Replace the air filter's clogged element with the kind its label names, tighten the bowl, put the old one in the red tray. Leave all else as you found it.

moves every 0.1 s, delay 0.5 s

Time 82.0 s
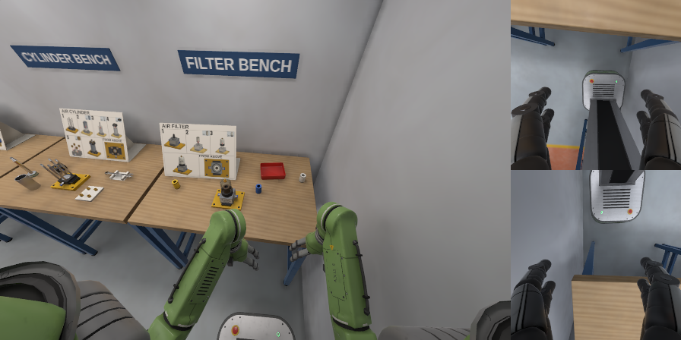C545 R549661305500600500400500507126t518426647i518574647m482574647r482426647e548623232 L481661300500600500600500493126t518574647i518426647m482426647r482574647e444621237

hold
R500497499 L500497499
R500490500e500490500 L500490499e500490500
R500481500e500482500 L500481500e500482500
R500475499e500477500 L500475500e500477501
R500474499e500476500 L500475499e500476500
R500477499e500477500 L500477499e500477500
R500483499e500481499 L500483499e500481499
Re500490499 L499491500e499489499
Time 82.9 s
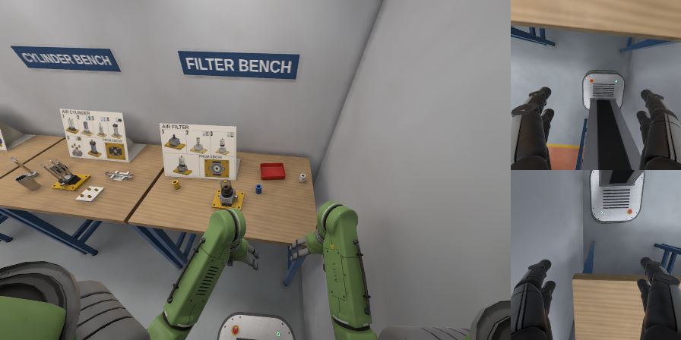C545 R549660305500600500400500507126t518426647i518574647m482574647r482426647e548622232 L481660300500600500600500493126t518574647i518426647m482426647r482574647e444621237

R500498500
hold
hold
hold
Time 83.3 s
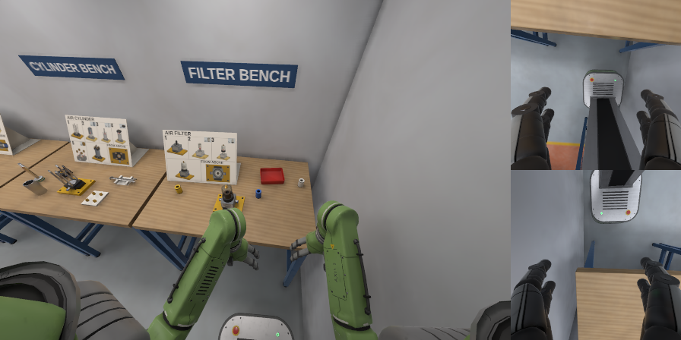C545 R549660305500600500400500507126t518426647i518574647m482574647r482426647e548622232 L481660300500600500600500493126t518574647i518426647m482426647r482574647e444620237

R498499510500501500500t500505500i500495500m500495500r500505500 L503499501500489500500t500495500i500505500m500505500r500495500
R497499522500502500500t500510500i500490500m500490500r500510500 L506499502500476500500t500489500i500511500m500511500r500489500
R496498535500503500500t500512500i500489500m500489500r500511500 L509500505500464500500t500488500i500512500m500512500r500488500
R495499544500504500500t500510500i500489500m500489500r500511500e500495542 L511500507500455500500t500490500i500511500m500511500r500489500
R494499550501505500500t500507500i500489500m500489500r500511500e499493546 L511500507500450500500t500493500i500510500m500510500r500490500e506501511
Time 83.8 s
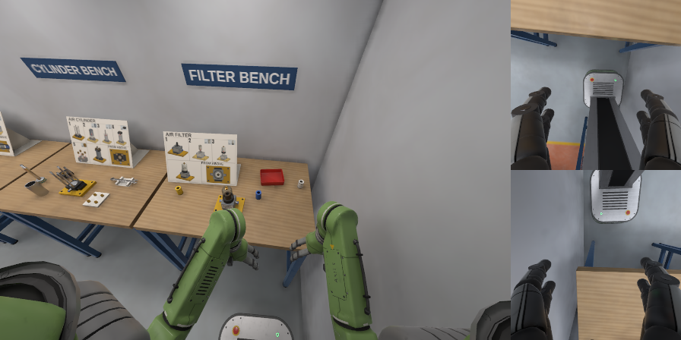C545 R549660305500600500400500507126t518426647i518574647m482574647r482426647e548622232 L481660300500600500600500493126t518574647i518426647m482426647r482574647e444620237

R494499551501505500500t500505500i500489500m500489500r500511500e499493547 L511499507500448500500t500495500i500504500m500504500r500496500e505497509
R494498550501505500500t500505500i500489500m500489500r500511500e498494547 L512499506500448500500t500495500i500504500m500504500r500496500e506497509
R493498549502505500500t500506500i500489500m500489500r500511500 L512499505500448500500t500502500i500507500m500507500r500493500e506497509
R494497547502505500500t500507500i500489500m500489500r500511500e498499525 L512498505501448500500t500490501i500525499m500525499r500475499e506498509
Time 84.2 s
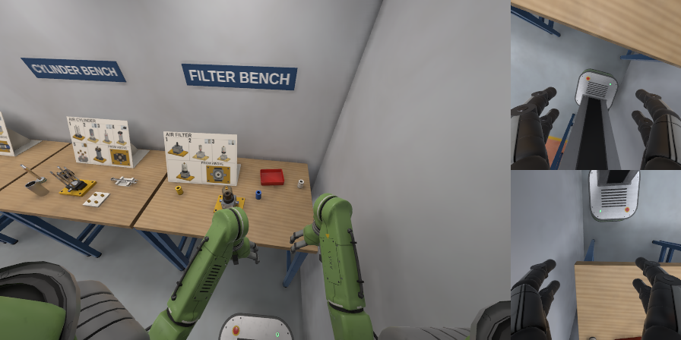C545 R548660316500600499401500511110t518437647i518563647m482563647r482437647e548621246 L483660302500600500595500532109t518563647i518437647m482437647r482563647e446623241

R494498544502505500500t500508500i500489500m500489500r500511500 L511499505501448499500t500499500i500501500m500501500r500499500e506499509
R496498535t500509500i500489500m500489500r500511500e498495523 L512499506500448499500t500490500i500508500m500508500r500492500e507499509
R497498525501502501500t500509500i500488500m500488500r500512500 L512499506500448499500t500503499i500488500m500488500r500512500e507498510
R498499512t500509500i500490500m500490500r500506500 L512499506500448500500e508499510
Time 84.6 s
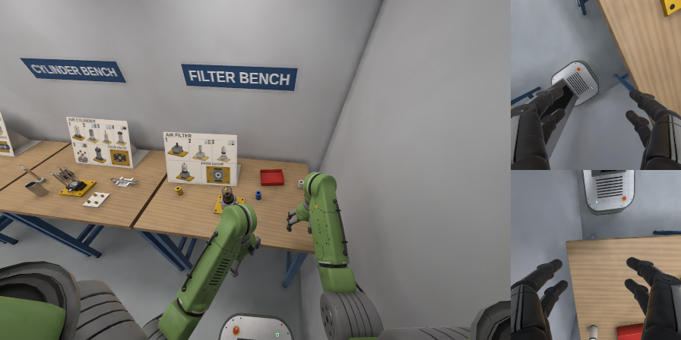C545 R546661337500600498402501518090t518445647i518550647m482550647r482450647e547619266 L488661305500600500547501588095t518555647i518444647m482444647r482556647e449623244

R500499503501501500500t500509500i500494500m500494500r500506500e500500504 L511499505500448500500e508500510
Rt500512500i500497500m500497500r500504500 L511498504500450500500e507499509
Rt500504499i500493498m500493498r500508498 L510499504501455500500e507499508
Rt500513497i500478494m500478494r500522494 L508499504501464500500e505499507
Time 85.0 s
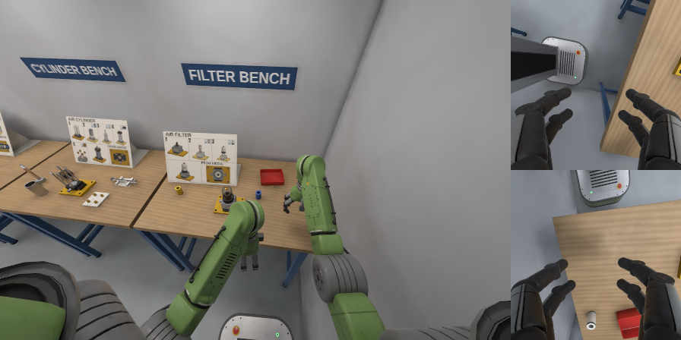C545 R544660353500600499403501523067t518455647i518537647m482537647r482463647e546614280 L494660307500600500472500596079t518550647i518455647m482455647r482545647e451621248

Rt500503500i500500499m500500499r500501500 L505500503500475499500
Rt500510498i500493498m500493498r500508498 L502499501500487499500m500499500
Rt500498502i500512503m500512503r500489503 Li500499500
Rt500498501 L500499499
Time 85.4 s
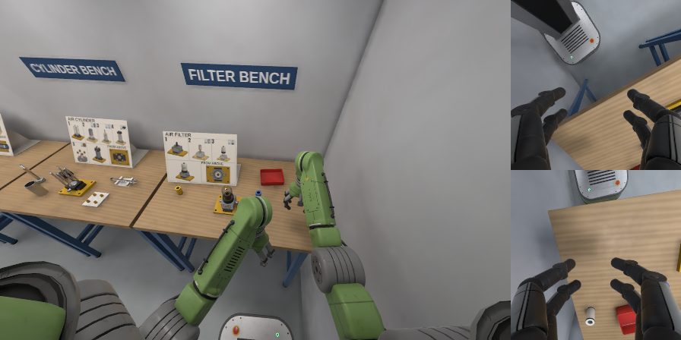C545 R543660356500600500403500524047t518467647i518530647m482530647r482470647e546614280 L498660310500600500415500553091t518554647i518447647m482447647r482553647e454621252

Ri500508502m500508502
hold
hold
hold
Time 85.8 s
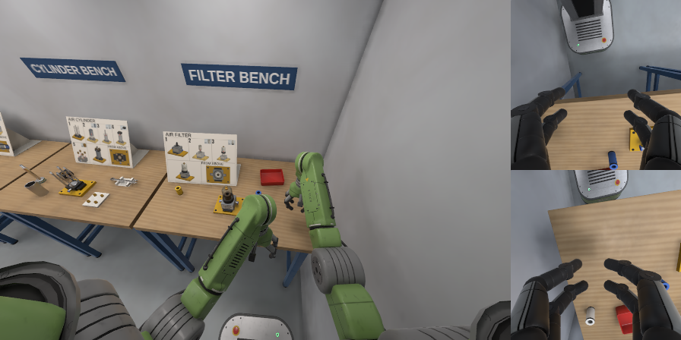C545 R543660356500600500403500524030t518475645i518521645m482521645r482479645e546614280 L500660311500600500403500524091t518554647i518447647m482447647r482553647e455621253

hold
R499499498 L499499498
hold
hold
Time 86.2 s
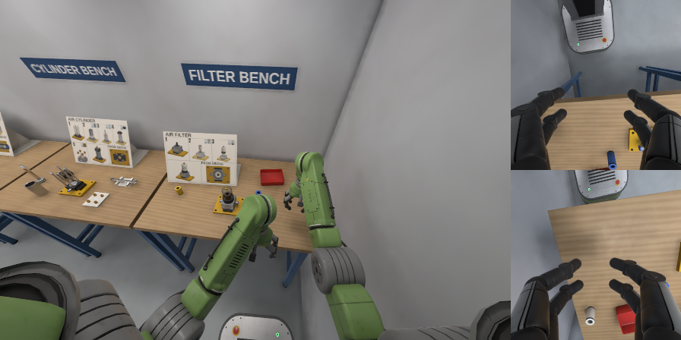C545 R543660356500600500403500524041t518472647i518529647m482529647r482471647e546614280 L500660311500600500403500524092t518554647i518446647m482446647r482553647e455621253

hold
R500499499
hold
B503502501
B511508504
B522516508
B532524513
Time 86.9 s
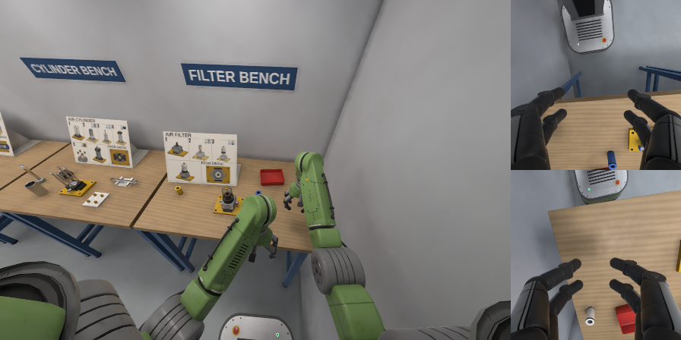C545 R543660355500600500403500524041t518472647i518529647m482529647r482471647e546614280 L500660311500600500403500524092t518554647i518446647m482446647r482553647e455621253

B541531516
B547536518
B550537519
B550537520
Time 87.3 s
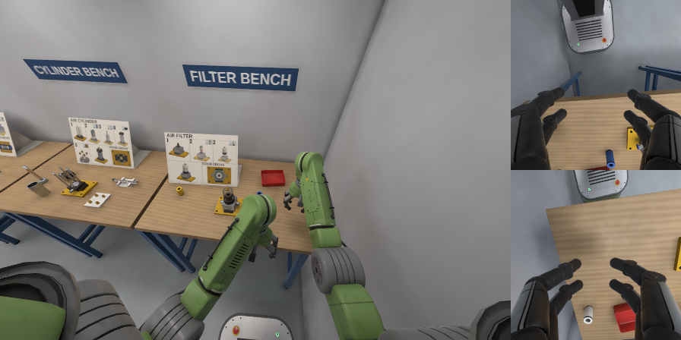C545 R542659357499600500403499524041t518471647i518529647m482529647r482471647e544615283 L499659313500600501403499524092t518554647i518446647m482446647r482553647e453621256

B546534518
B540530515
B530523512
B520516508
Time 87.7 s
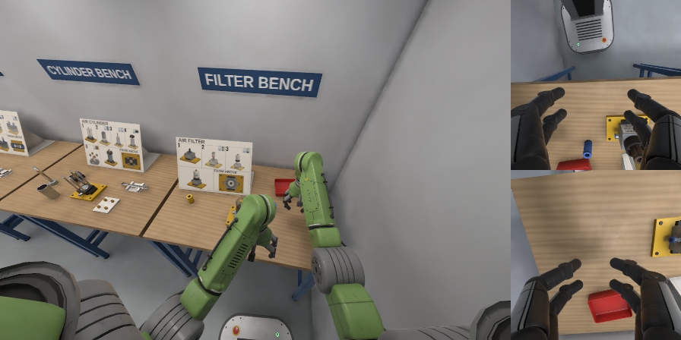C545 R543660355500600500403500524041t518471647i518529647m482529647r482471647e546614280 L500660311500600500403500524092t518554647i518446647m482446647r482553647e455621253

B509507504
Re501506503 Lr500501500
hold
L503499498
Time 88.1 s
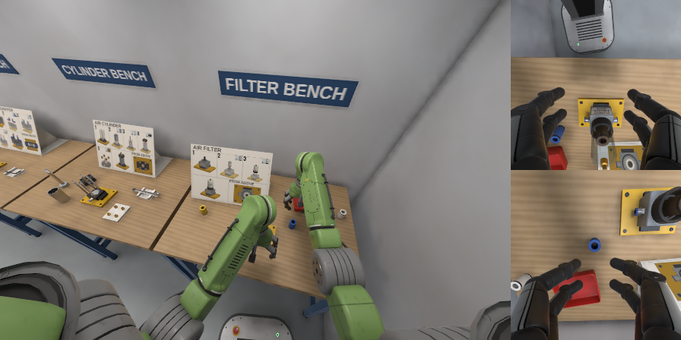C545 R544660354500600500403500524041t518471647i518529647m482529647r482471647e547614278 L500660310501600500403501524092t518554647i518446647m482446647r482553647e456621250

hold
hold
hold
hold
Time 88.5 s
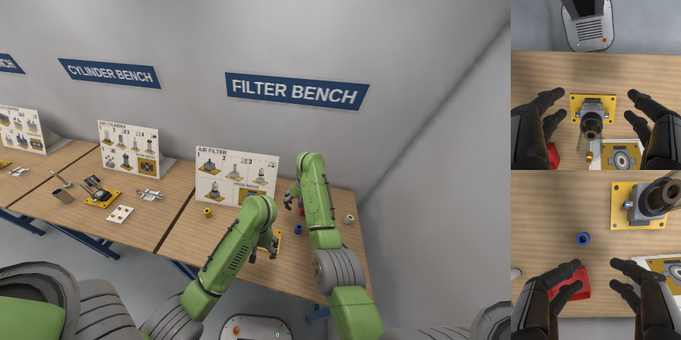C545 R544660355500600500403500524041t518471647i518529647m482529647r482471647e547615280 L500660311500600500403500524092t518554647i518446647m482446647r482554647e455621253

hold
hold
hold
hold
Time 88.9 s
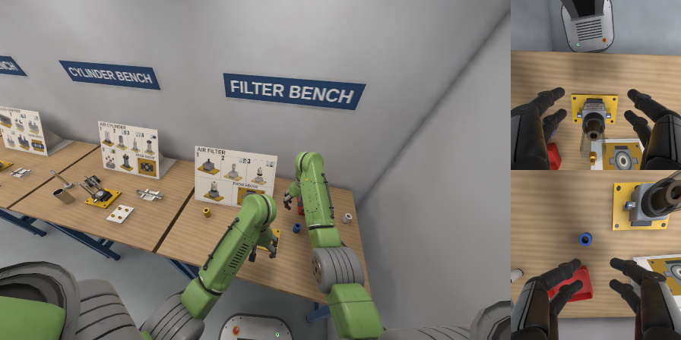C545 R543660355500600500403500524041t518471647i518529647m482529647r482471647e546615280 L500660311500600500403500524092t518554647i518446647m482446647r482554647e455621253

hold
hold
hold
hold
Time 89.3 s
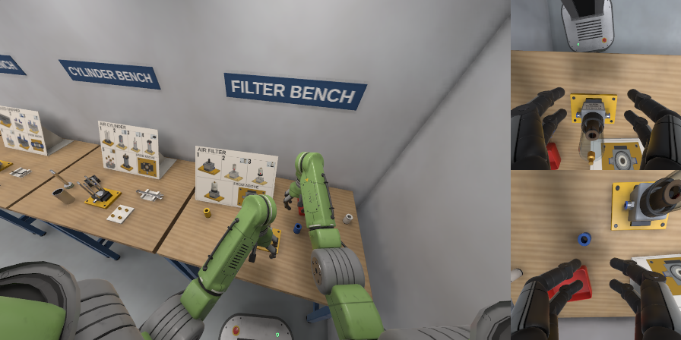C545 R543660355500600500403500524041t518471647i518529647m482529647r482471647e546615281 L500660311500600500403500524092t518554647i518446647m482446647r482554647e455621253

L503504509t500495500i500504500m500503500r500496500
L507509521t500490500i500509500m500509500r500491500e511501516
L510514533t500488500i500511500m500511500r500489500e516500525
L512517541500501500500i500511500m500511500r500489500
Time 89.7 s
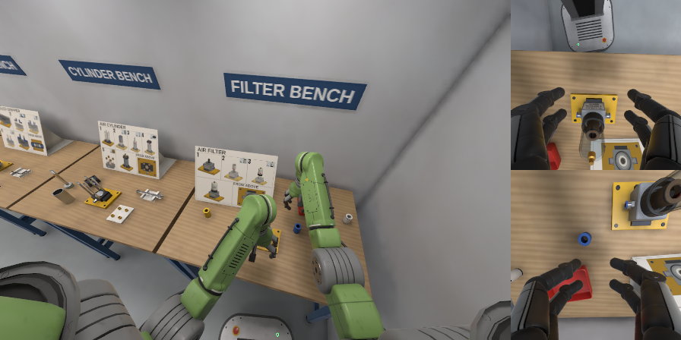C545 R543660355500600500403500524041t518471647i518529647m482529647r482471647e546615280 L500660311500600500403500524092t518554647i518446647m482446647r482554647e455621253

L512517541501509500500t500495500i500511500m500511500r500489500
L510514534501520499500t500497500i500512500m500512500r500488500
L505509519501535499500t500496500i500505500m500505500r500495500
L501503508501548499500t500496500i500505500m500505500r500495500
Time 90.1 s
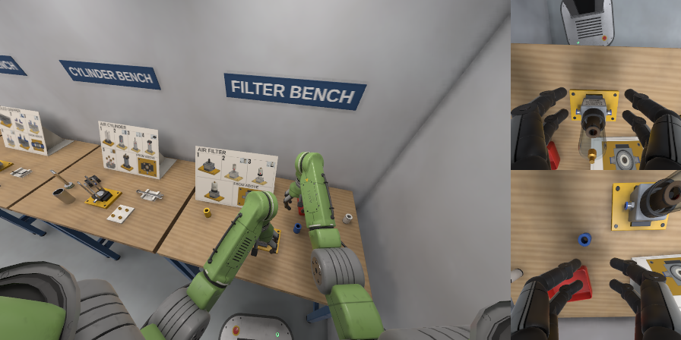C545 R543660356500600500403500524041t518471647i518529647m482529647r482471647e546615281 L503664320500600500403500524076t518545647i518453647m482453647r482547647e459622260

L500500501501554499500t500495500m500503500
L500500500501554499500t500495500
L500500501501554500500t500498500m500501500
L500500501500554500500t500495499i500509498m500509498r500491498
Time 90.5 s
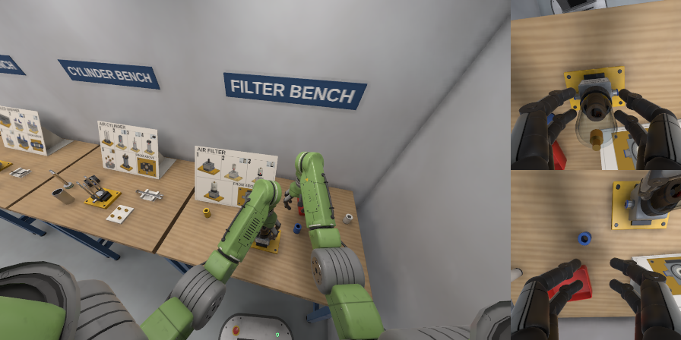C545 R543660355500600500403500524041t518471647i518529647m482529647r482471647e546615279 L506670333499600499414500551058t518540647i518465647m482465647r482535647e465621269

L500500500500554500500t500498500i500501500m500501500r500499500
L500500500500554500500
L500499499500554500500
L499499499501554500500i500498500m500498500r500502500
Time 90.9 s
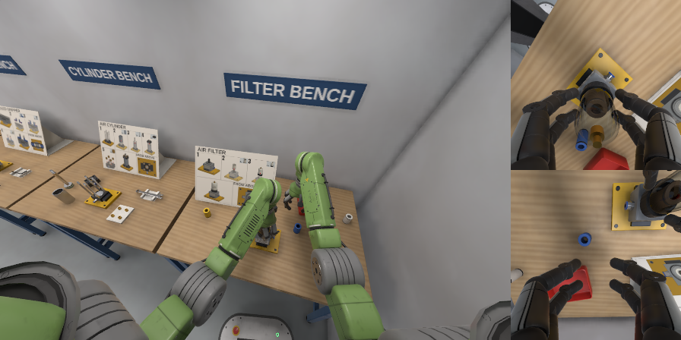C545 R543659355500600500403500524041t518471647i518529647m482529647r482471647e546615280 L507670335500600500476500597051t518534647i518467647m482467647r482533647e466618271

L499499499500554499500
L499500499500554500500e500497501
L500499499500553500500
L500500499500550500500e500500500
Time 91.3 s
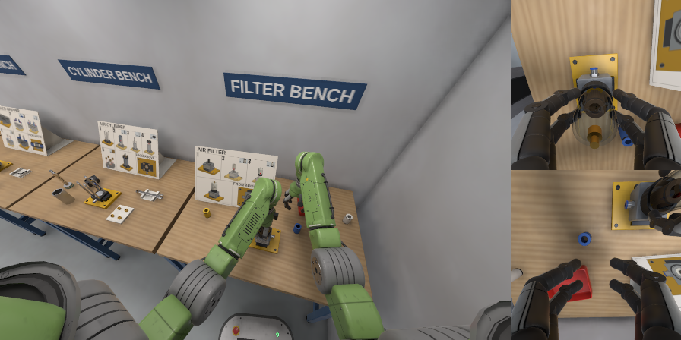C545 R543660355500600500403500524041t518471647i518529647m482529647r482471647e546615280 L507670335499600500552501585047t518532647i518469647m482469647r482531647e465615270

L500499499500546500500
L499500499500542500500
L499499499500538499500
L499499499500533500500
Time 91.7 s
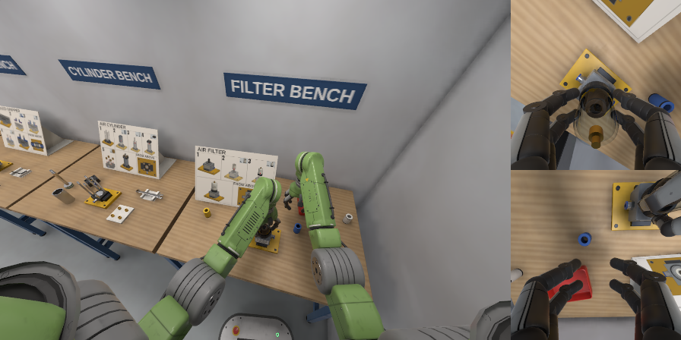C545 R543659355500600500403500524041t518471647i518529647m482529647r482471647e546615280 L507670335500600500597500523048t518532647i518468647m482468647r482532647e465613270

L500499499500521500500
L500499499
hold
hold
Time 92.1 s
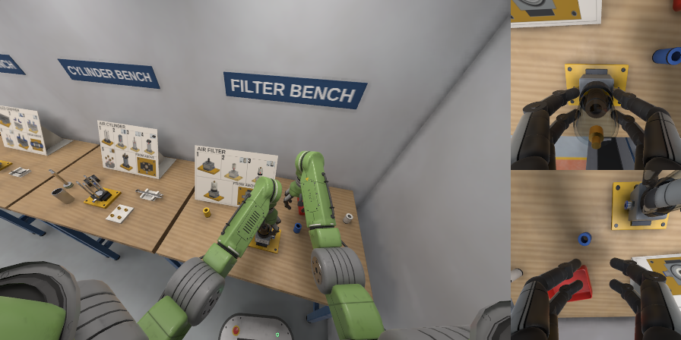C545 R543659355500600500403500524041t518471647i518529647m482529647r482471647e546615280 L507669335500600500592500462048t518532647i518468647m482468647r482532647e465611270

Lt500497500i500503500m500503500r500497500
Lt500495500i500505500m500505500r500495500
Re500499501 L500499499500499500500t500495500i500505500m500505500r500495500e501506501
Lt500495500i500505500m500505500r500495500e501506501
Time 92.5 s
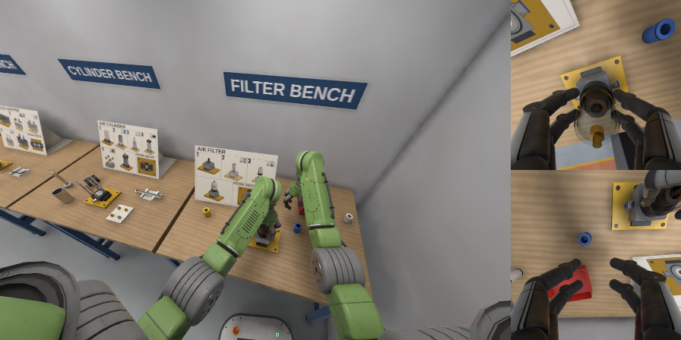C545 R543659355500600500403500524041t518471647i518529647m482529647r482471647e546615280 L507669335500600500584500445048t518532647i518468647m482468647r482532647e465610270

L500499499500499500500t500495500i500505500m500505500r500495500
L499499499500498500500t500495500i500505500m500505500r500499500
L499500499501495500500t500500499i500502500m500501500
L499500499501491500500t500491497i500512496m500513496r500487496
L499500499500485500500t500482494i500523491m500525491r500474491
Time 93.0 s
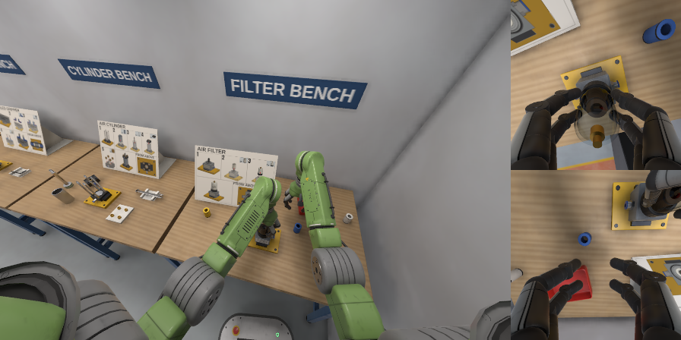C545 R543658355500600500403500524041t518471647i518529647m482529647r482471647e546614280 L507669335500600500584500446039t518527647i518472647m482473647r482528647e465611270

L499499499500478500500t500475490i500532486m500534485r500466485
L499499499500469500500r500468486
L499499499500460500500i500530487
L499498500500453500500t500477491
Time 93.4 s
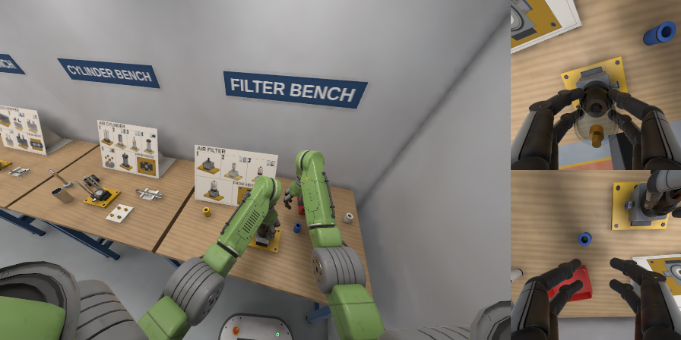C545 R543658355500600500403500524041t518471647i518529647m482529647r482471647e546614280 L507668335500600500587500450035t518526647i518475647m482474647r482527647e465611270

L500498500500448500500
L500498500501447500500e501504502
L500498500501446500500
L500498500500447500500
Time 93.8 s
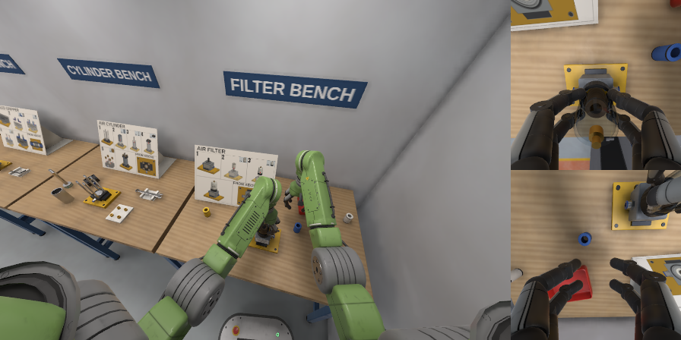C545 R543658355500600500403500524041t518471647i518529647m482529647r482471647e546614280 L507669335500600500599500484031t519524646i518477646m482476646r482524646e465613270

L500498500500447500500
L499498500501447500500
L500498500501447500500
L500498500500447500500
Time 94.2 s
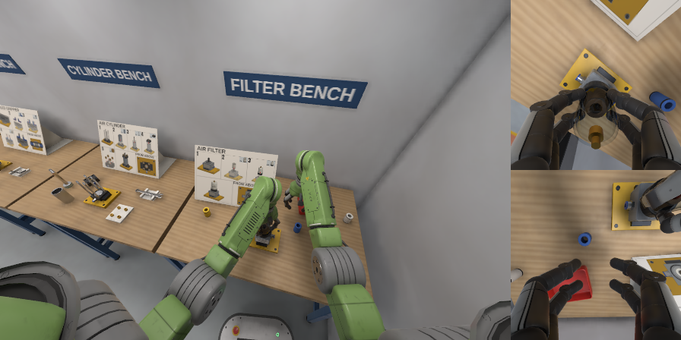C545 R543658355500600500403500524041t518471647i518529647m482529647r482471647e546614280 L507669335500600500583500555030t519524646i518477646m482476646r482524646e466616270

L499498500500447500500
L499498501501447500500
L499498500501447500500
L499498500501447500500
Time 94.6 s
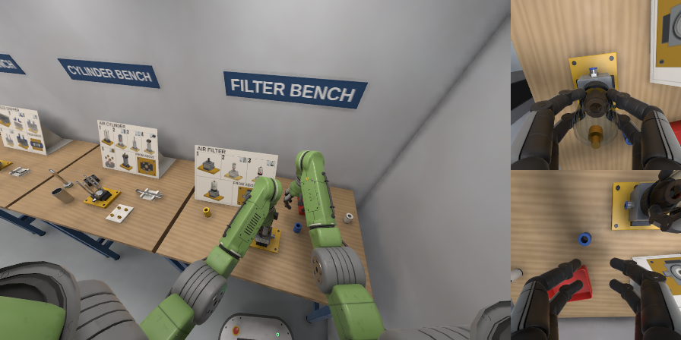C545 R543658355500600500403500524041t518471647i518529647m482529647r482471647e546614280 L507669335500600500520500598030t519523646i518477646m482476646r482524646e466620271

L499499501500447500500
L499498501500447500500
L499498501500447500500
L499498501501447500500
